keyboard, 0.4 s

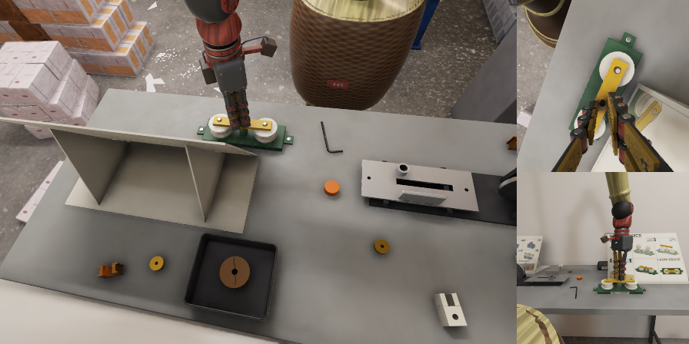R -82 494 427, 1 100 1, 28 1 -96, 16. Camera 567, -6 87 49, 100 7 0

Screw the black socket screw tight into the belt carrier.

> d4 s3 q50 l1
